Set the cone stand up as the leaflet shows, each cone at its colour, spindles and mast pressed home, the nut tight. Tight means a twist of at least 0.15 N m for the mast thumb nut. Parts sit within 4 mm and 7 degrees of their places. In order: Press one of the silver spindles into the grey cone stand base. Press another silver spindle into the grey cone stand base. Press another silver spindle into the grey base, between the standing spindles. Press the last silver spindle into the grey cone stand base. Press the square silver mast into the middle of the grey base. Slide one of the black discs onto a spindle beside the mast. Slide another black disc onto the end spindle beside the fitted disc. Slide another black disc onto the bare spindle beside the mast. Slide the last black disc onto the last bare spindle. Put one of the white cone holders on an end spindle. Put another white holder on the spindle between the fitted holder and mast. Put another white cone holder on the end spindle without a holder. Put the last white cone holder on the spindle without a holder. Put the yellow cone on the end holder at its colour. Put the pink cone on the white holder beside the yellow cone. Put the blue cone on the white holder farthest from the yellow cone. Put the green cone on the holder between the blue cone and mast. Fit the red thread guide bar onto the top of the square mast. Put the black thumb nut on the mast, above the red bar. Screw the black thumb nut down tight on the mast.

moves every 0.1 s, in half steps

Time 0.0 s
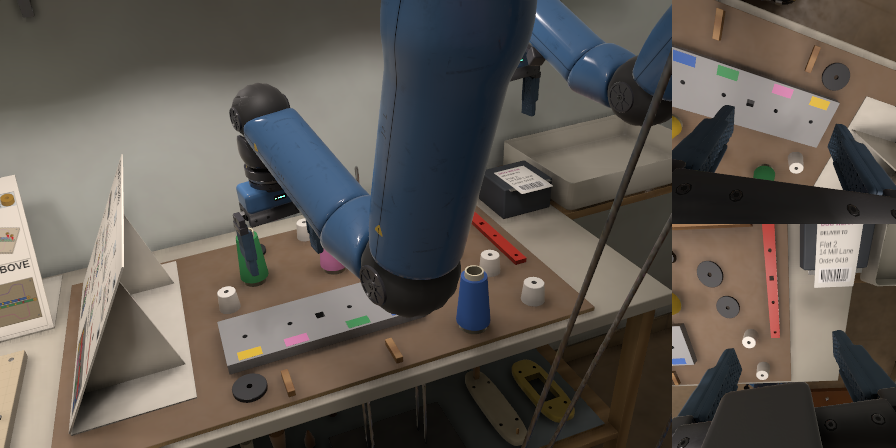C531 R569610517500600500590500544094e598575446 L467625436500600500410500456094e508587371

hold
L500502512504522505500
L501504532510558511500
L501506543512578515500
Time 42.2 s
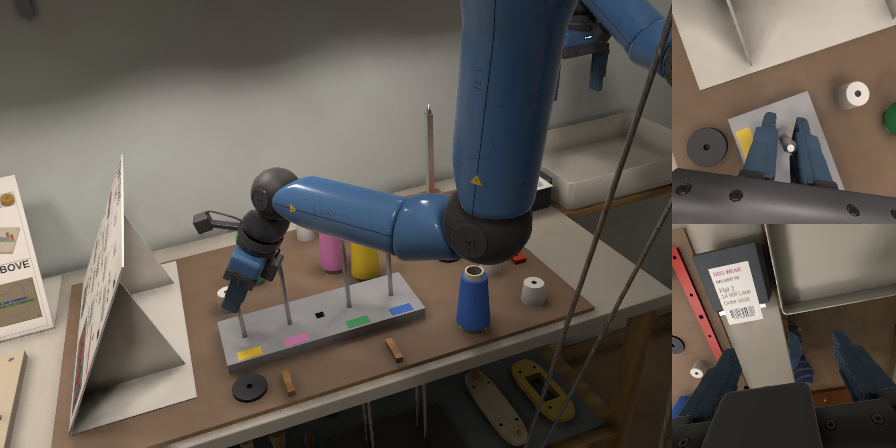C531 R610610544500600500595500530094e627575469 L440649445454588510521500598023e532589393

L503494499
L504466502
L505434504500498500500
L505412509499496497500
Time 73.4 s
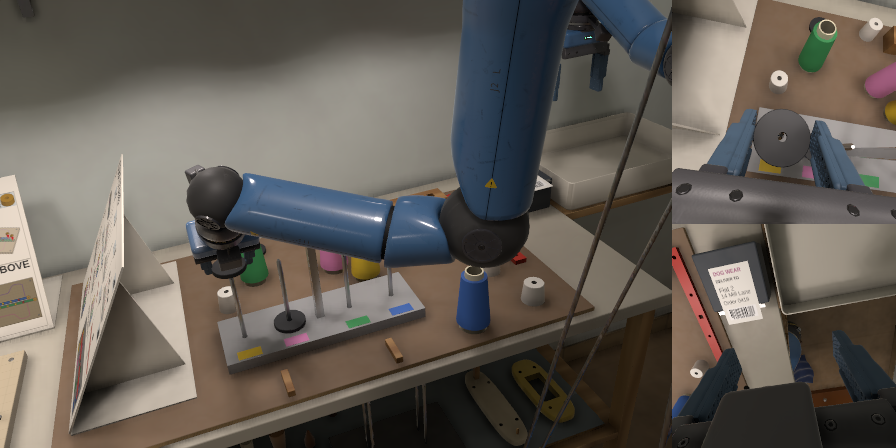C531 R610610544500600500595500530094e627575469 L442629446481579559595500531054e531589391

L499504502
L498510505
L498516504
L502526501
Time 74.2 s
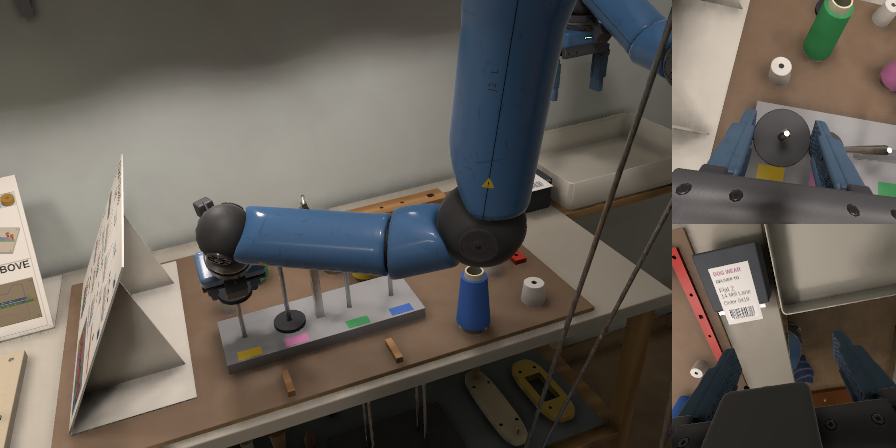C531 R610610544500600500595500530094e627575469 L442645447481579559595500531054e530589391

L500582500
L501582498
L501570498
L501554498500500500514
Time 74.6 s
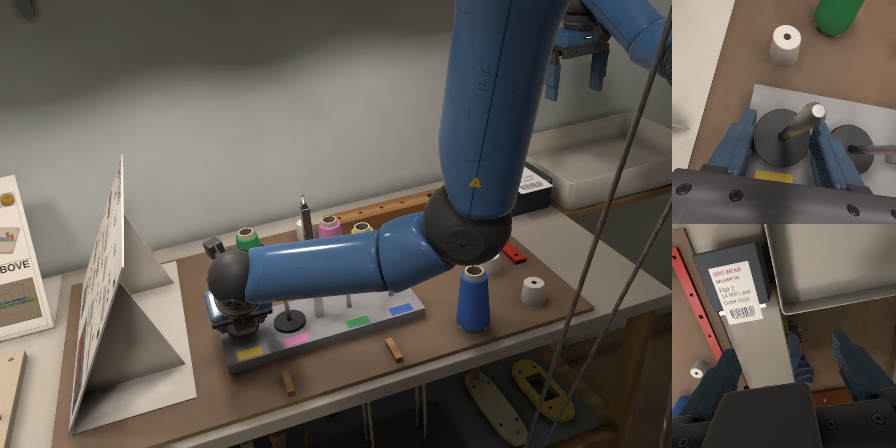C531 R610610544500600500595500530094e627575469 L442662447481578559595500531054e526588392

L501534498
L500516500
hold
hold
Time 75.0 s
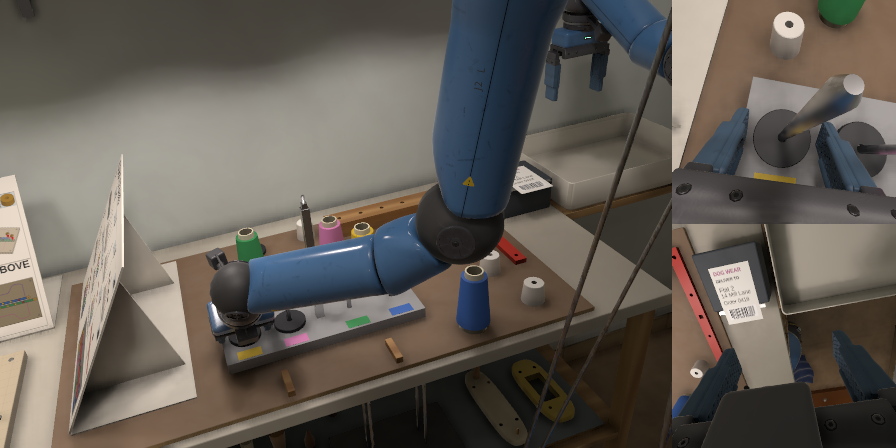C531 R610610544500600500595500530094e627575469 L442665446481578559595500531068e524588393

hold
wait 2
L502466501499502502500
L504430502498506505500
L508408506496512509500
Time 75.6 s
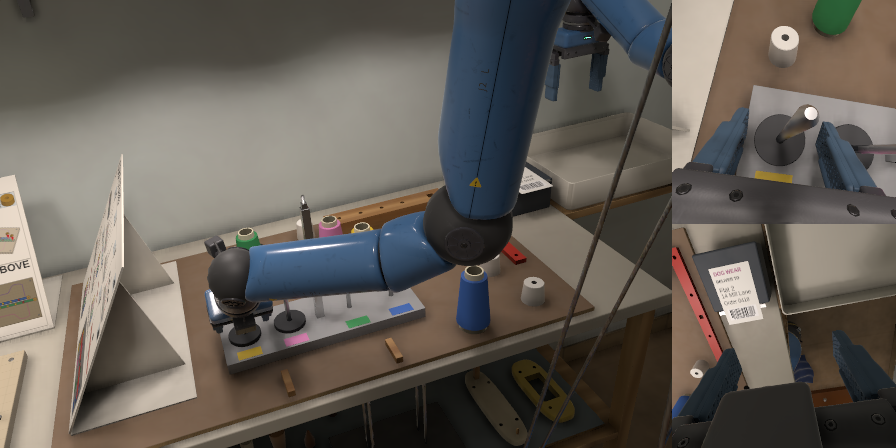C531 R610610544500600500595500530094e627575469 L442658447481579559596502529068e528589392

L513400510494516513500
L514396513495520517500
L516394514494524519500
L519396517492530523500
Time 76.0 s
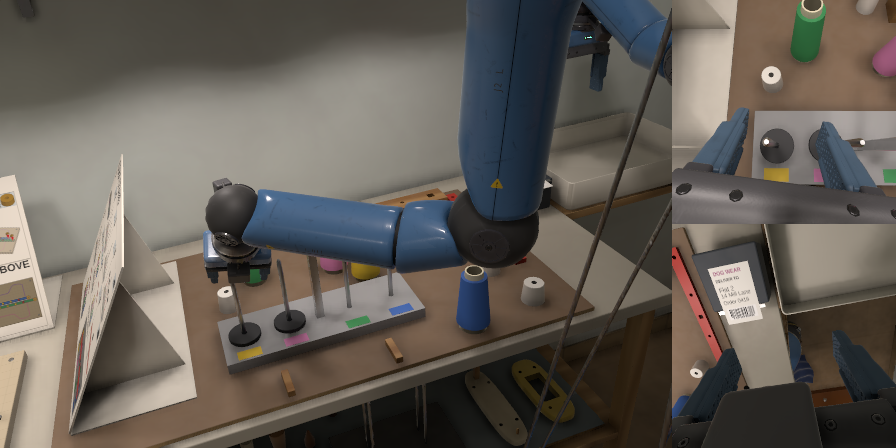C531 R610610544500600500595500530094e627575469 L445635449479579558598515514068e533589391

L522398520490538528500
L530404526486548537500
L537410534482558545500
L541416536481564548500
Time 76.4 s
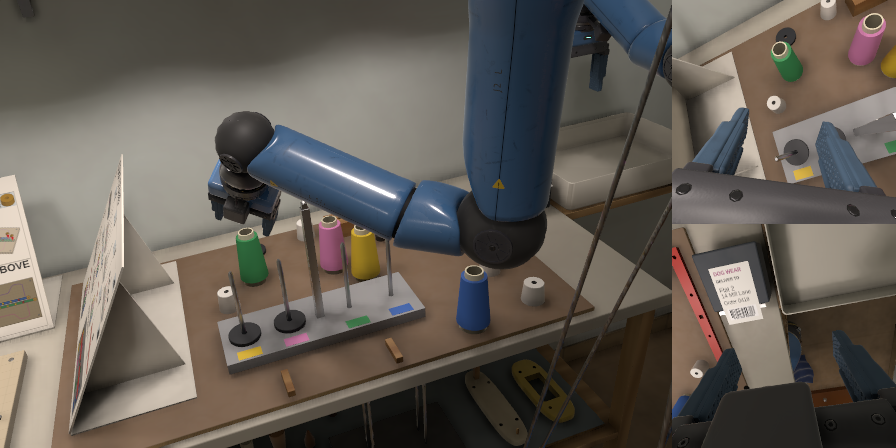C531 R610610544500600500595500530094e627575469 L452614455478579557588541478068e535589390

L543420537480566550500
L540430538478566549500
L540444538478564549500
L541466536478564549500
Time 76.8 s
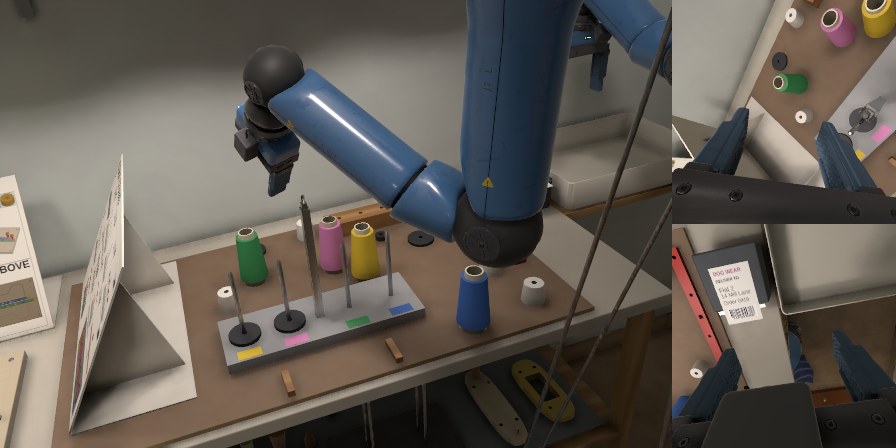C531 R610610544500600500595500530094e627575469 L461598463475579555545560434068e534589391

L541488536476564549510
L541506536476564549500
L541520536476566549500
L541534536474566548500
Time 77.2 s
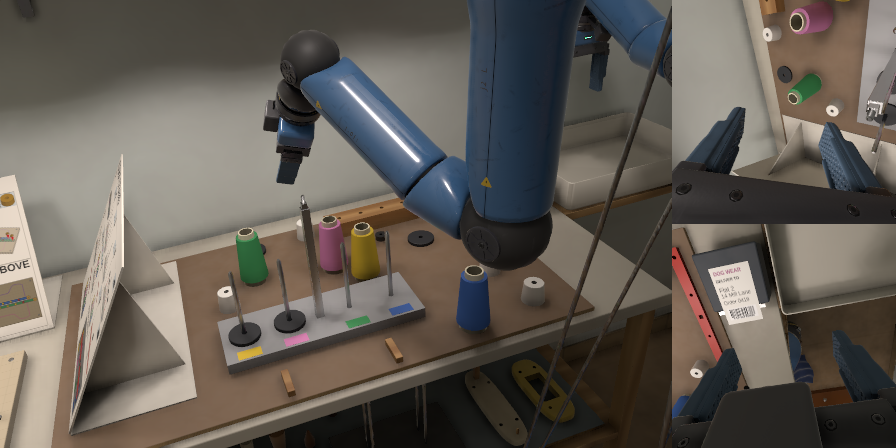C531 R610610544500600500595500530094e627575469 L470599471472580554484551416078e537589389

L541542536474564548500
L542546534473564545500
L542548534473564545500
L541548536473564545500
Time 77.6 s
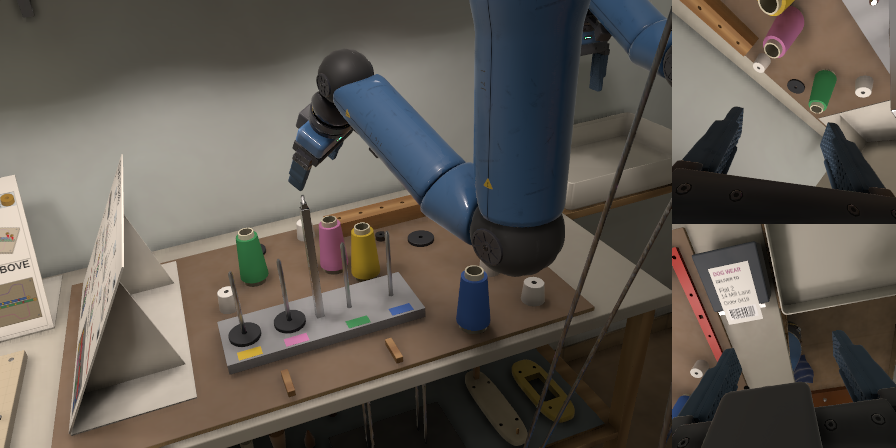C531 R610610544500600500595500530094e627575469 L479609479469580552432519430078e539589386

L543548537473566547500
L542548534471566546500
L542548534472564544500
L541546536472564544500
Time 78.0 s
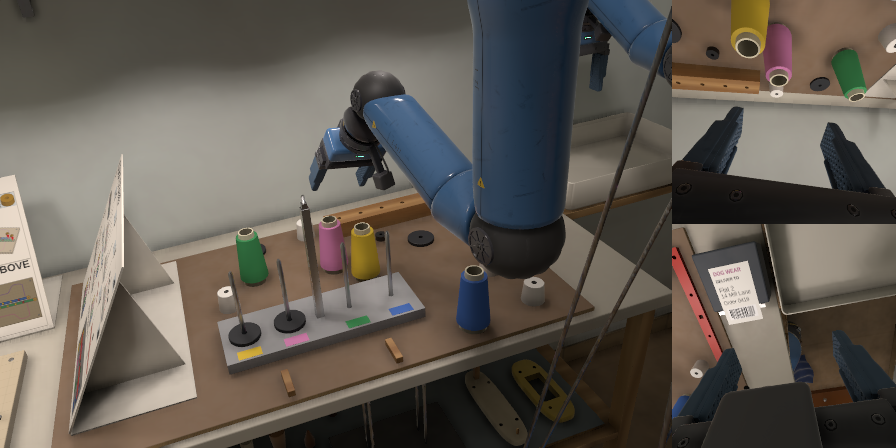C531 R610610544500600500595500530094e627575469 L488620487466580550407478472078e538589385

L541548536470564543500
L541548536470564543500
L541548536468566543500
L542548534467566544500
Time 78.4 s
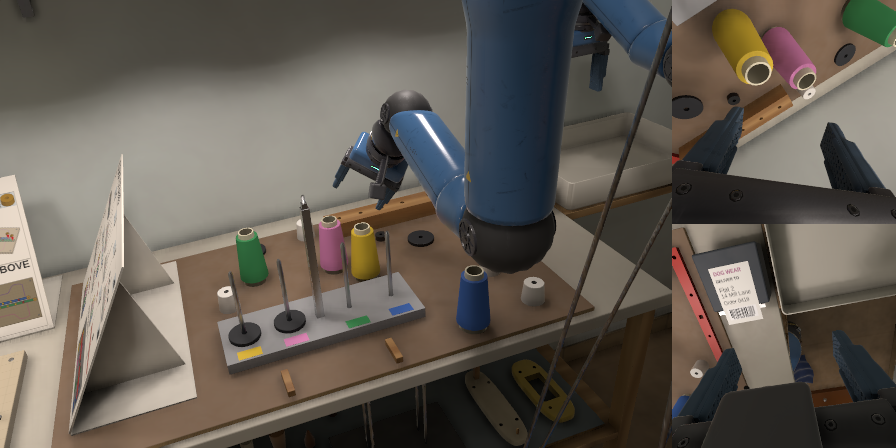C531 R610610544500600500595500530094e627575469 L497631495464580548419447527078e536589389

L542548534468564543500
L543550537466564542500
L543552537466564542500
L542552534467564540500
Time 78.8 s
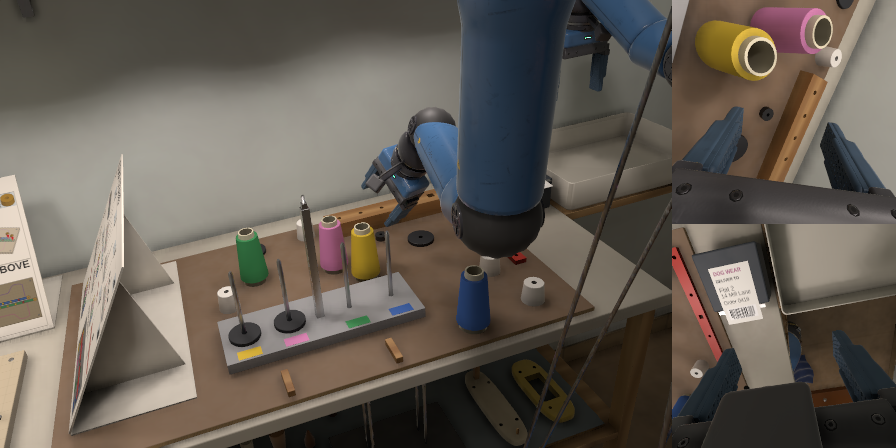C531 R610610544500600500595500530094e627575469 L506642503461579546464440572078e535589396

L542552534465564539500
L541552536464564541500
L541552536464564541500
L542552534463564538500
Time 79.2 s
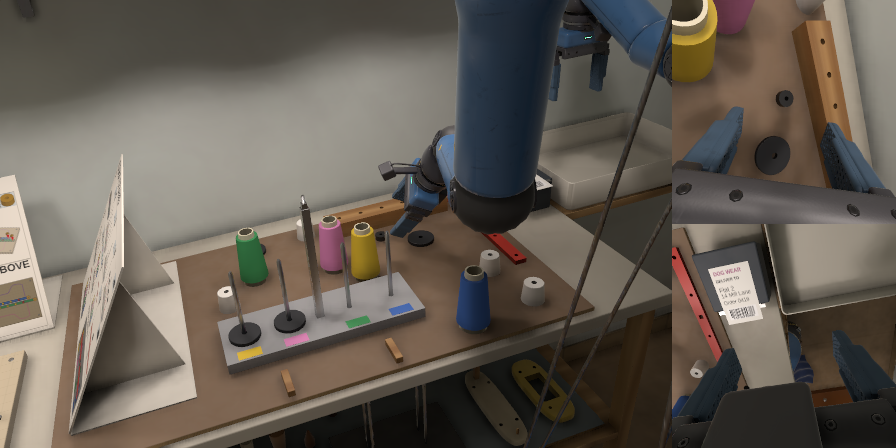C531 R610610544500600500595500530094e627575469 L515654511458579544521461590078e537587408

L542552534463564538500
L540550533464560537500
L535542529469552530500
L520524515482530516500
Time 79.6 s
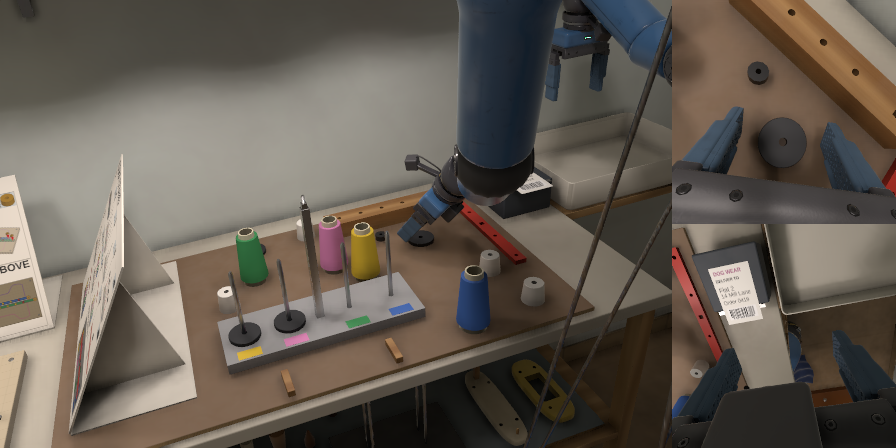C531 R610610544500600500595500530094e627575469 L524665518456579543566496575078e540583422

L505508502493510506500
hold
hold
hold
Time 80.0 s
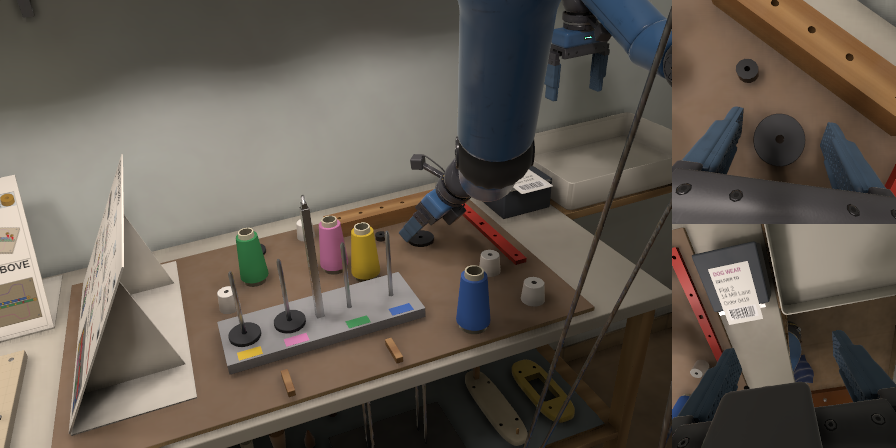C531 R610610544500600500595500530094e627575469 L525666519456579542569500572078e541582424

hold
L500512500
L501522498502500501460
L501520498502500501460
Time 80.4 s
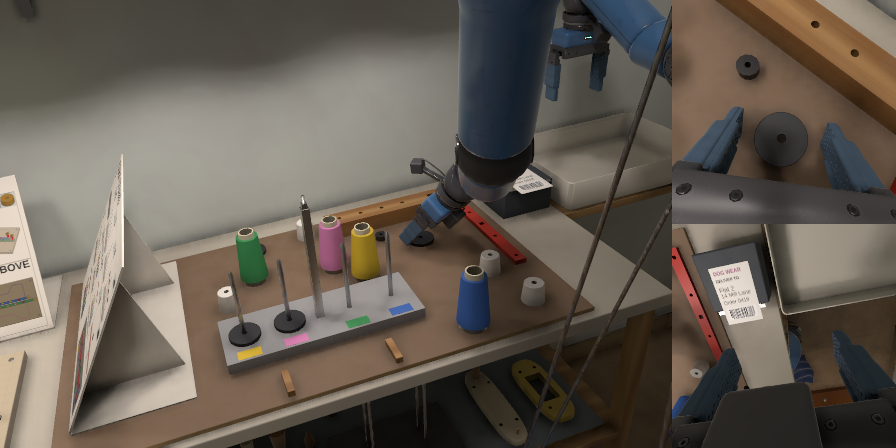C531 R610610544500600500595500530094e627575469 L525669518455579543569500572078e541582425

L502512501501500498460
hold
L499502497
L499500497500500500460
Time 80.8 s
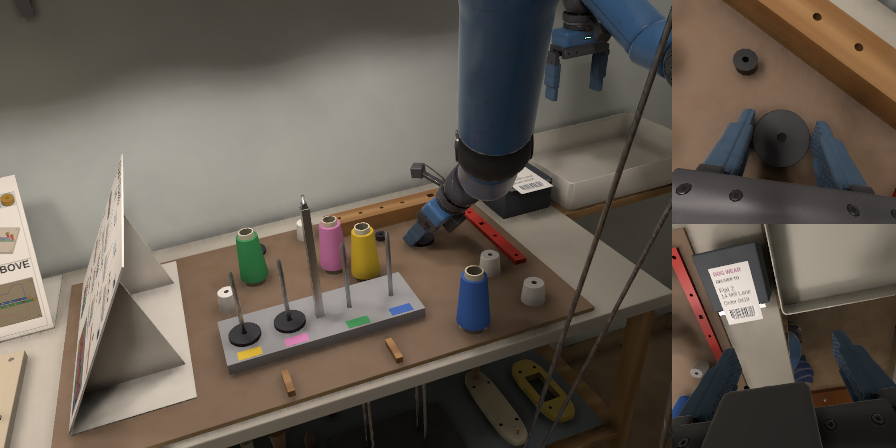C531 R610610544500600500595500530094e627575469 L525671518456579543569499572055e541581427

L501500498500500500490
L500500500500500500490
L500500500500500500490
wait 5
L497466497
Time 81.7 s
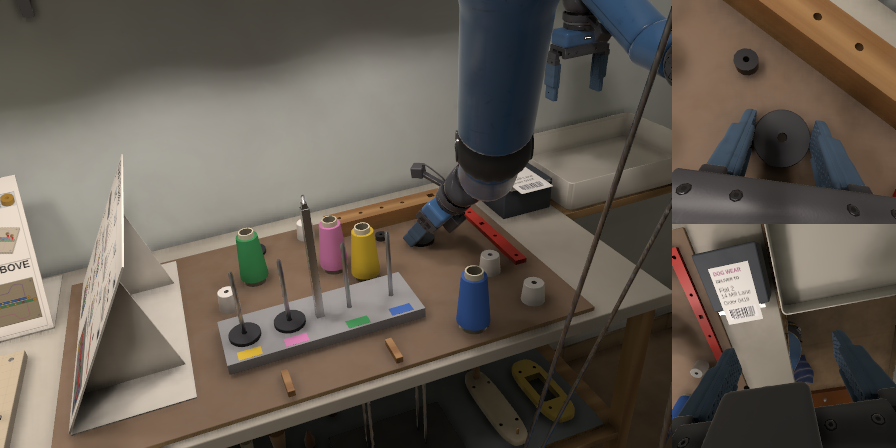C531 R610610544500600500595500530094e627575469 L525670518456579543569499572054e541581427

L491432490
L479418469500496500500
L464418447499494502500
L456424432499494502500
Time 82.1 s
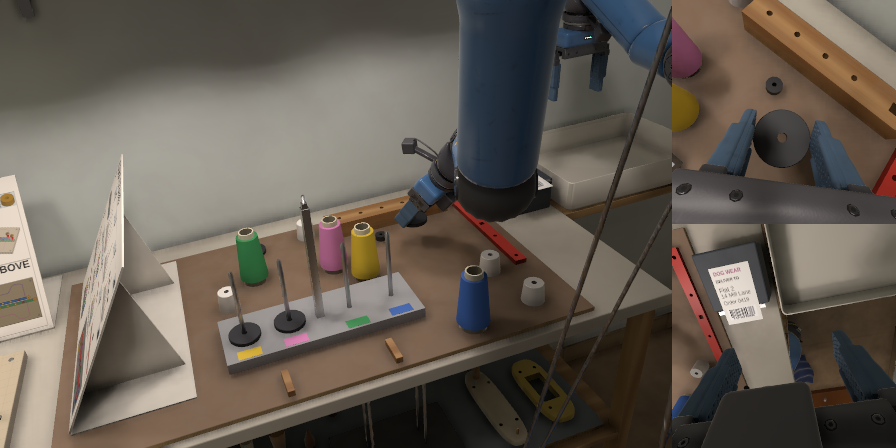C531 R610610544500600500595500530094e627575469 L521654512455579542568499574054e538586411

L450430425500492500500
L446434424500492500500
L445436423499492502500
L444444418501490503500
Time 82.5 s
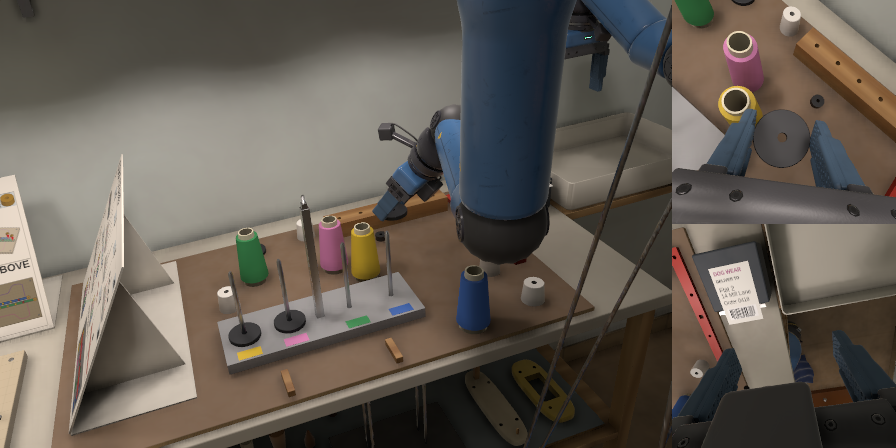C531 R610610544500600500595500530094e627575469 L508638493453579539563499578054e536589392

L444454414501490503500
L440458412499490502500
L439462412500490500500
L439466410500490500500
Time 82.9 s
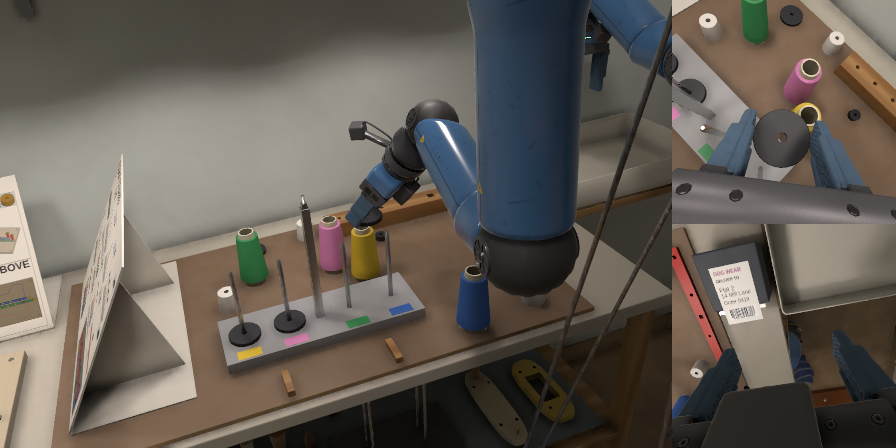C531 R610610544500600500595500530094e627575469 L495629474451579536558499582054e538588376

L442474413499490502500
L452496431499492502500
L467514450499494502500
L483512475
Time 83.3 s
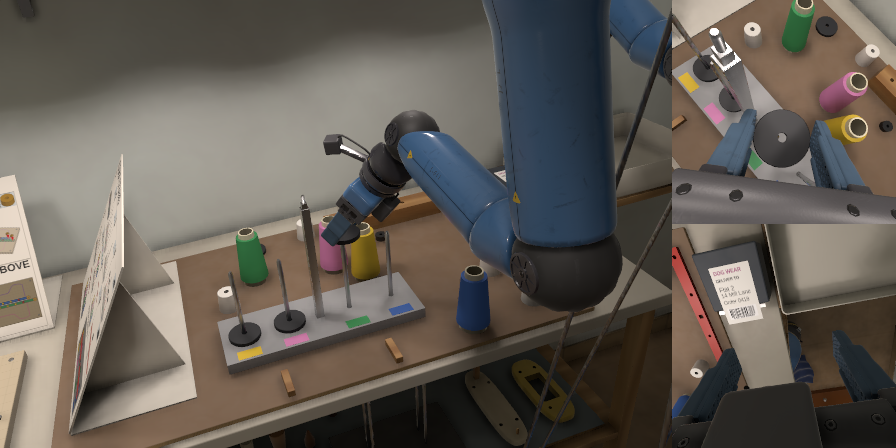C531 R610610544500600500595500530094e627575469 L486629460448579533553500585054e544585366

L495504491
L498500499
hold
L500500500
L500504500
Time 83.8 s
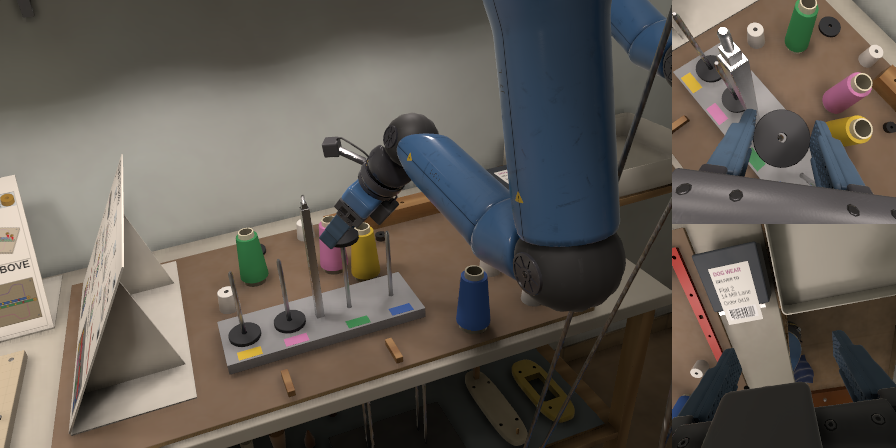C531 R610610544500600500595500530094e627575469 L486629460448579533553500585054e545585366

L497510501
L497518501
L500526500
L500538500
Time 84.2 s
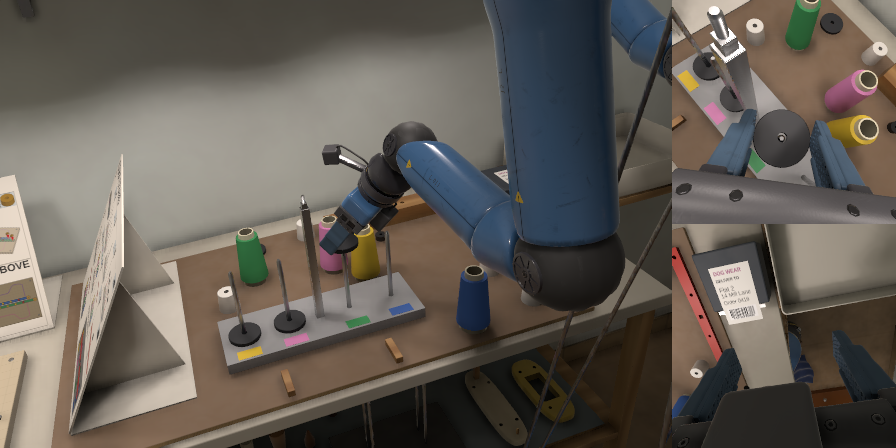C531 R610610544500600500595500530094e627575469 L486632460448579533553500585054e545585366

L500550500
L500564500
L500576500
L500584500
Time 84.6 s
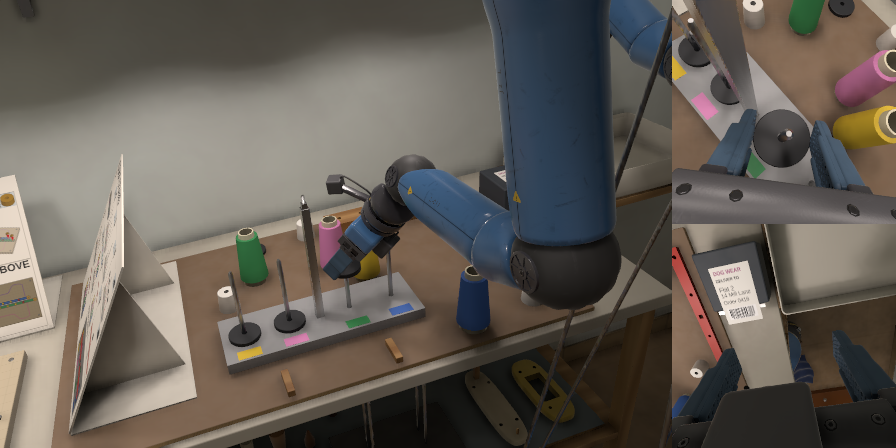C531 R610610544500600500595500530094e627575469 L486647460448579533553500585054e544586368

L500582500
L502570501
L502554501500500500514
L500534500
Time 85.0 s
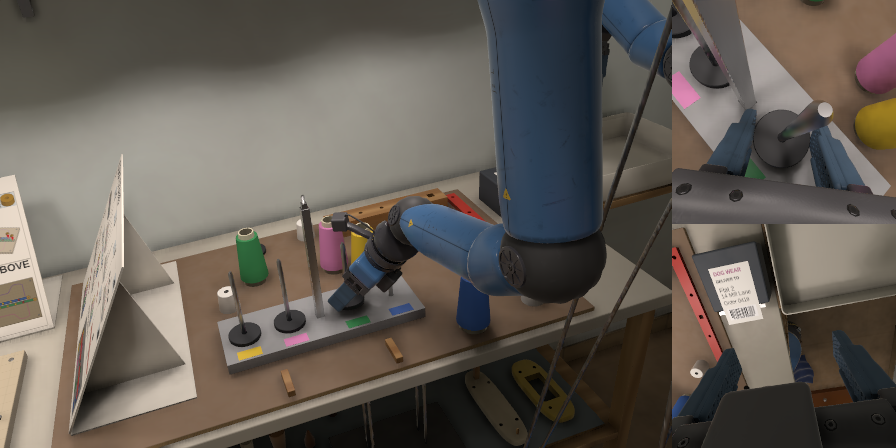C531 R610610544500600500595500530094e627575469 L486663460448579533553500585054e543587372

L500514500
L501504498
hold
hold
L500500500
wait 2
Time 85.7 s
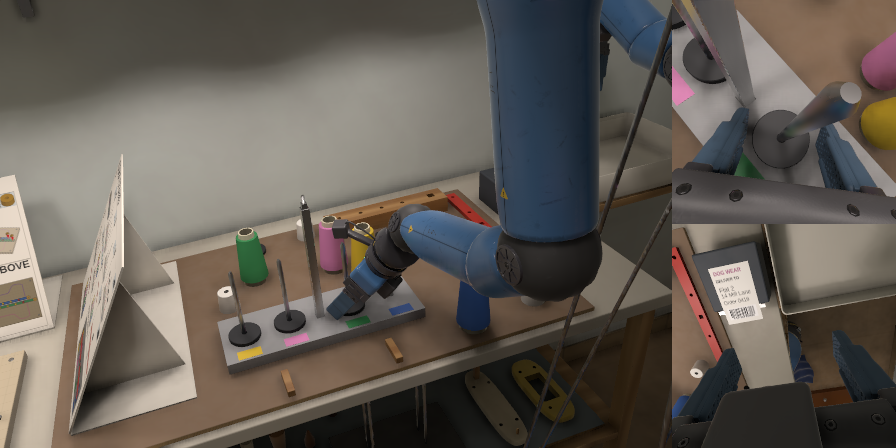C531 R610610544500600500595500530094e627575469 L486665460448579533553500585068e542587372

L503464497
L510428491
L528412482
L543408473
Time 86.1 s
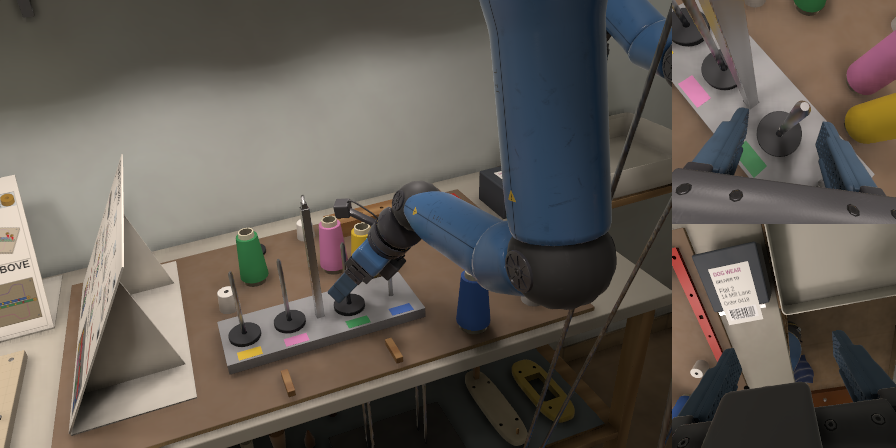C531 R610610544500600500595500530094e627575469 L489653458448579533553500585068e544585366

L551408468
L552414466
L539430480
L522444501
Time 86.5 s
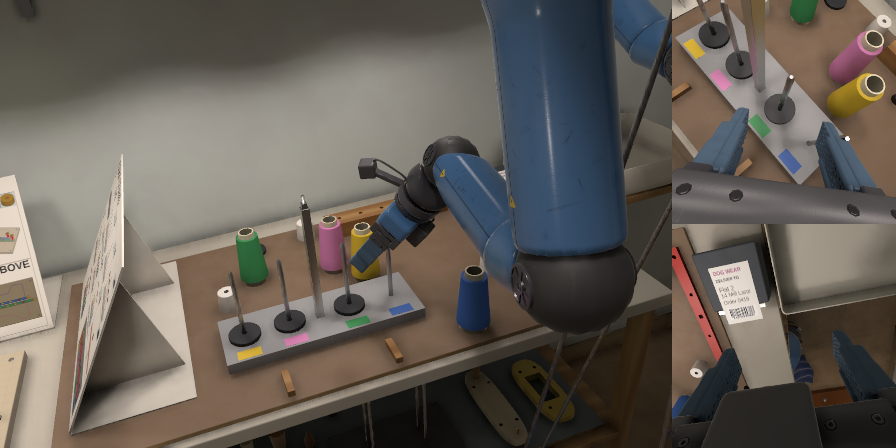C531 R610610543500600500595500530094e627575469 L499634452448579533553500585068e541581354

L486456536
L453464567500498500500
L436476581500496500500
L434484585
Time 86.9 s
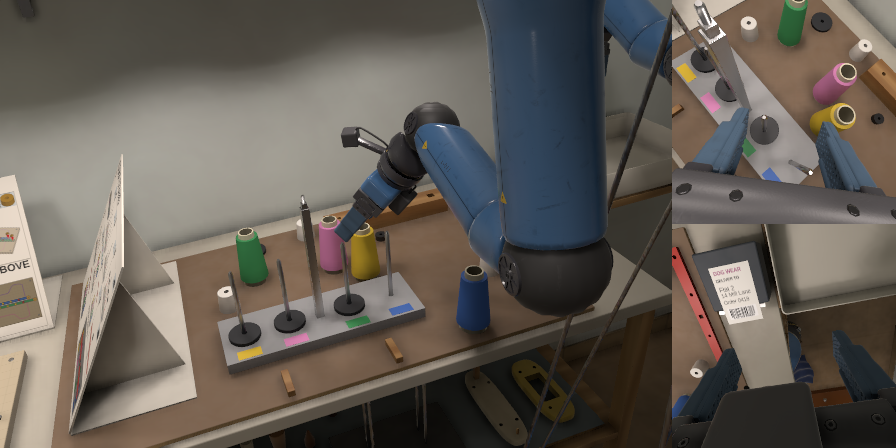C531 R610610544500600500595500530094e627575469 L491626464447579532552500585068e541586368

L431488586500498500500
L430490585500496500500
L432490584
L434490585500498500500
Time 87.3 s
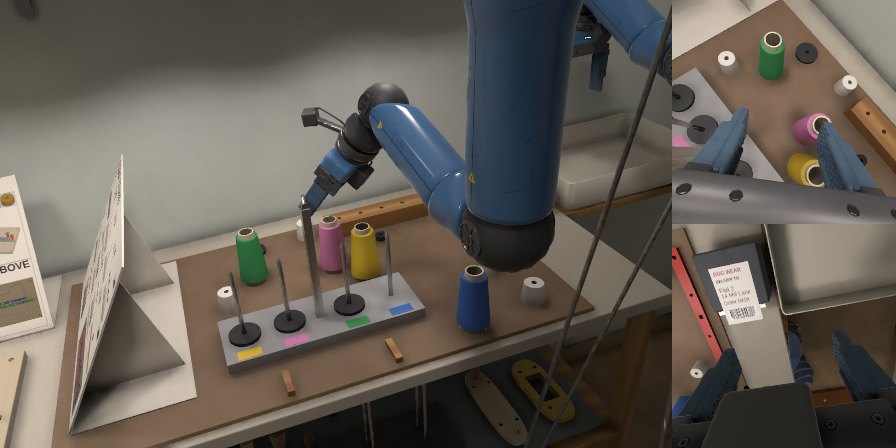C531 R610610544500600500595500530094e627575469 L476624483447579531550500586068e535589391

L434490585500496500500
L434490585
L432490584502498501500
L431490586502498501500
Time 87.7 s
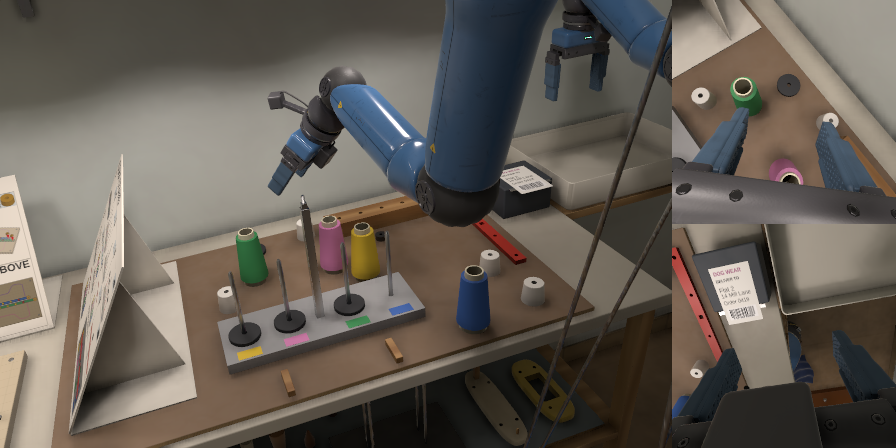C531 R610610544500600500595500530094e627575469 L461622502446579530548500588068e525586412

L432490584500498500500
L437490584500498500500
L443490573
L457492557502498501500
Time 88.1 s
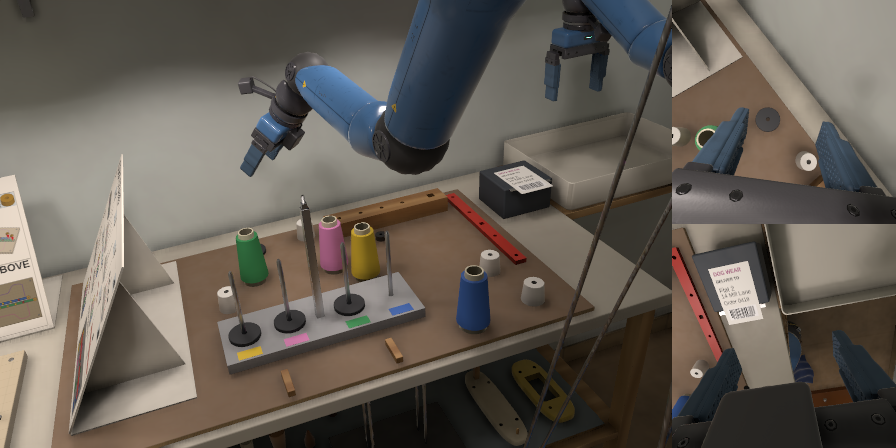C531 R610610544500600500595500530094e627575469 L448621518446579529547500588068e514576432

L477496531
hold
L503500499500500500500
hold
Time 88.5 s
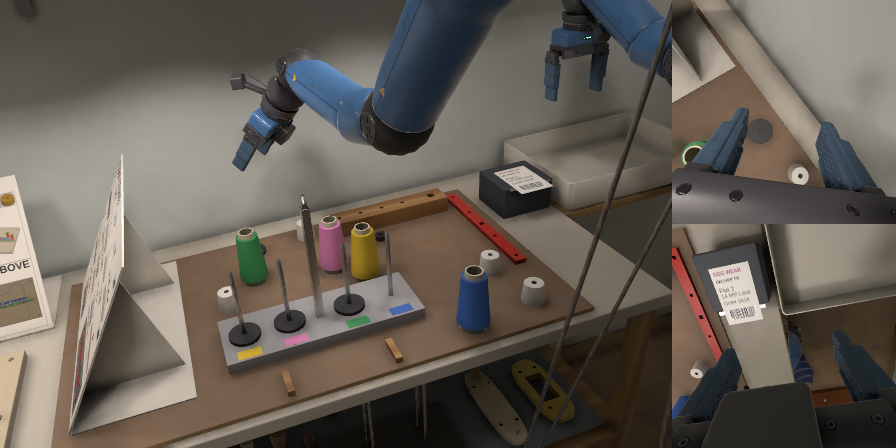C531 R610610544500600500595500530094e627575469 L443620524446579529546500589068e512573436

hold
hold
hold
R500504500 L500504500
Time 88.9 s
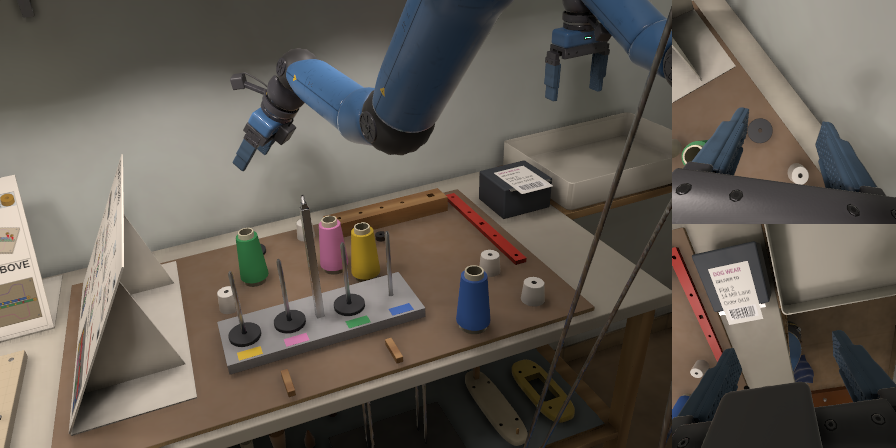C531 R610610544500600500595500530094e627575469 L443620524446579529546500589068e512573436

R501514498e500514500 L501514498e501516498
R501528498e500532500 L501528498e501532498
R500540500e500542500 L501540498e500542500
R499550502e501542498 L499550502e500542500
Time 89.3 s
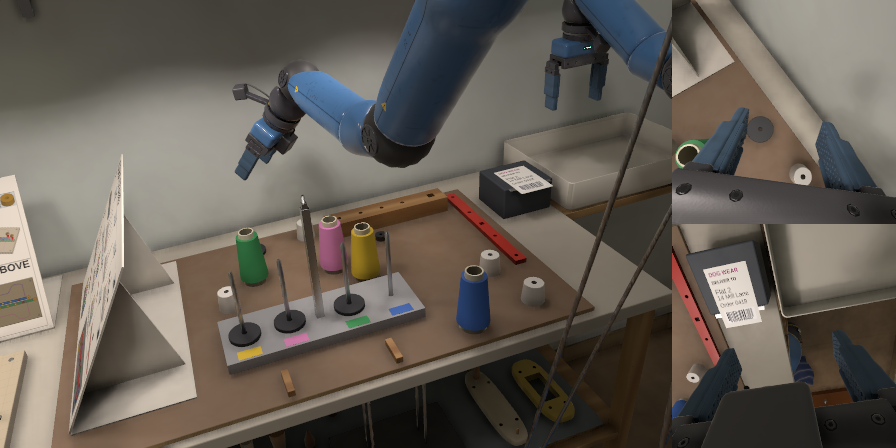C531 R610616543500600500595500530094e627581469 L443626524446579529546500589068e512578436

R500550500e501542498 L499550502e500540500
R500542500e501540498 L500542500e500540500
R500536500e500540500 L501536498e500540500
R501538498e500540500 L501538498e500542500
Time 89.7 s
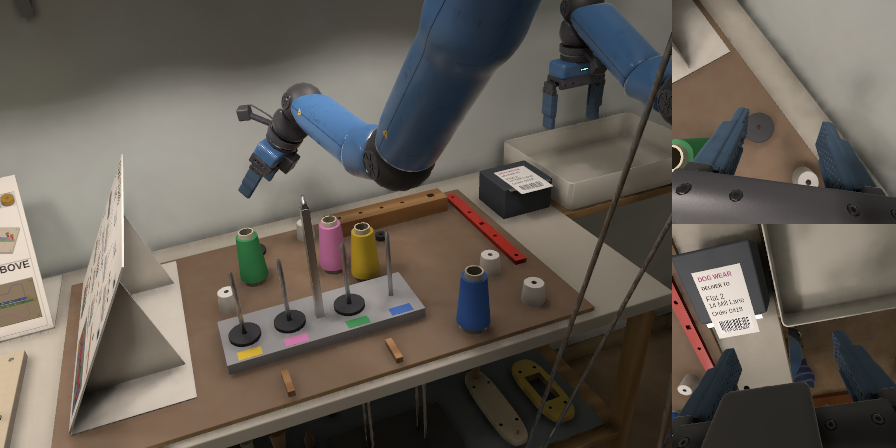C531 R610626544500600500595500530094e627590469 L443636524446579529546500589068e512587436

R501540498e500542500 L501540498e500542500
R500540500e500542500 L500540500e500542500
R500540500e500542500 L500540500e500542500
R500532500e499540502 L500534500e500542500
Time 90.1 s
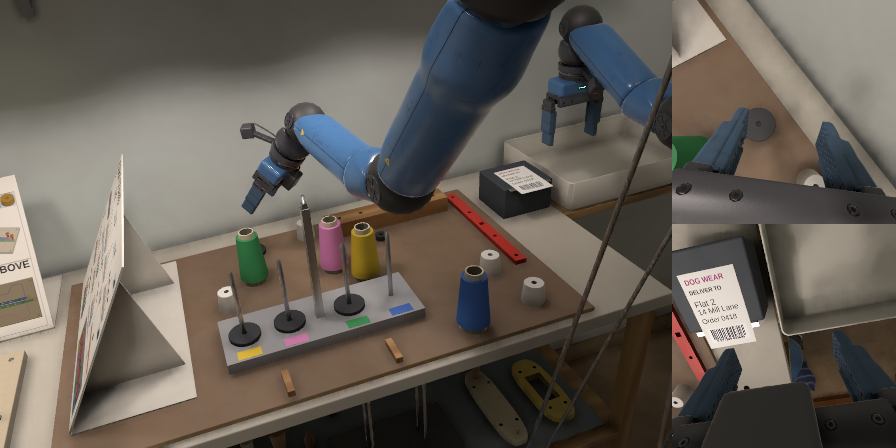C531 R610636544500600500595500530094e627599469 L443645524446579529546500589068e512597436

R500520500e499530502 L500520500e500532500
hold
hold
L501500498
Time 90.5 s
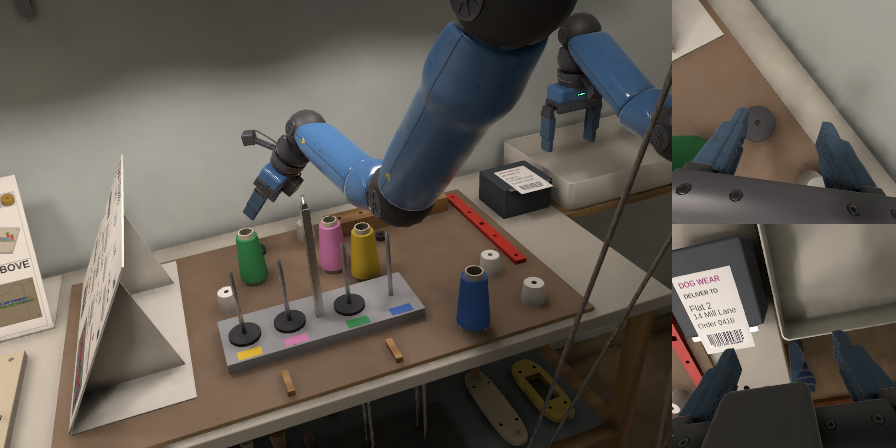C531 R610638544500600500595500530094e627603469 L443648524446579529546500589068e512601436

hold
hold
L489522495500498500500
L479546488500496500500
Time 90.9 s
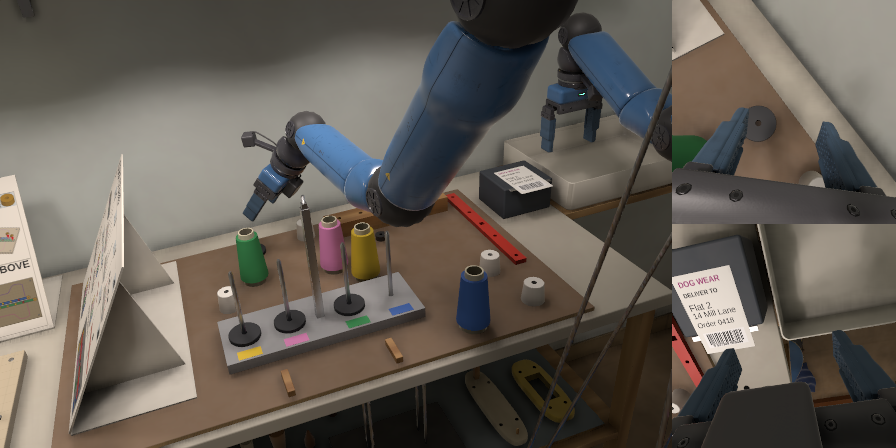C531 R610638544500600500595500530094e627603469 L442650523445579528546500589068e511600436

L471562483500494500500
L469566482500494500500
L472560485500494500500
L479546488
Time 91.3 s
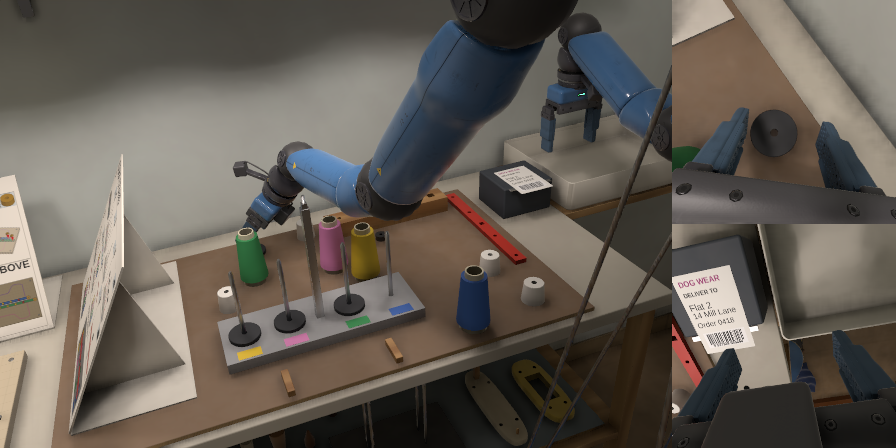C531 R610638544500600500595500530094e627603469 L436664520444579525541500591068e508598438

L488524492502498501500
hold
hold
hold
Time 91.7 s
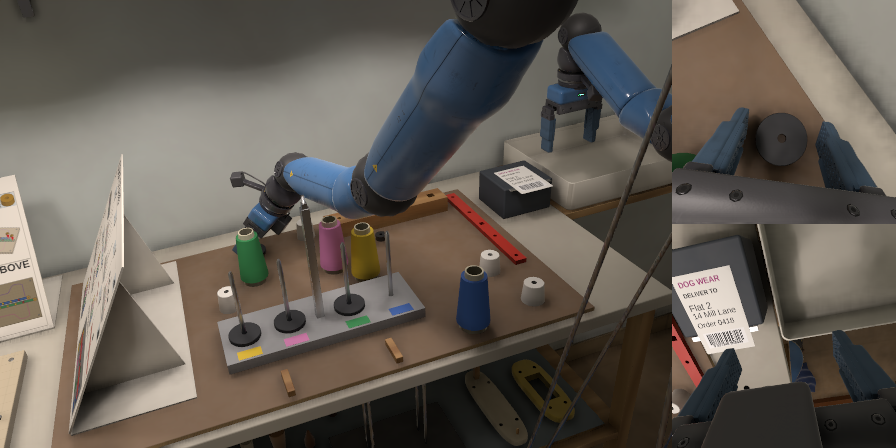C531 R610638544500600500595500530094e627603469 L434667519444579526541499591068e507597439

L502510501
L501520503497500501460
L499518502497500501460
L499510502500500500460
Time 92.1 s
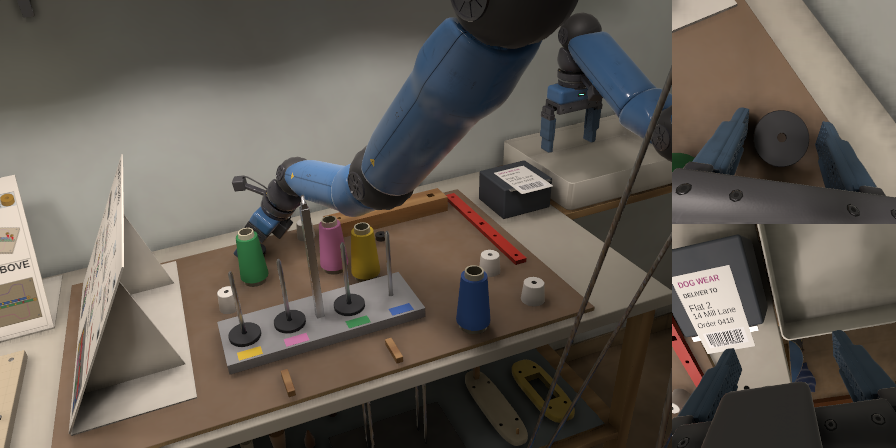C531 R610638544500600500595500530094e627603469 L434670519444579525541500591061e506595441

L501506498500500500460
L503504499500500500490
L503504499501500498490
L503504499501500498490
